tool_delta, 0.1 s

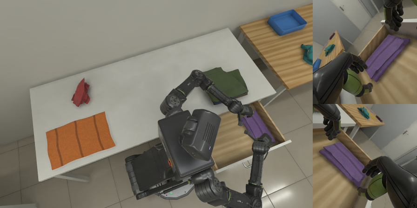R 643 1240 319, 11 99 9, 81 -14 56, 41, tips 14 19 124, 21 75 125, 4 75 125, -12 76 122, -27 77 109. L 580 1242 489, 12 99 9, -99 12 -7, 42, tips 15 -18 124, 21 -75 125, 4 -75 125, -13 -76 122, -28 -78 109. Base. Camera 2066, -2 90 43, 100 2 0

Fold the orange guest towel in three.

R501495474499499500501t500500500i500500500m500500500r500500500l500500500 L500507474501499500501t500500500i500500500m500500500r500500500l500500500 B500500500
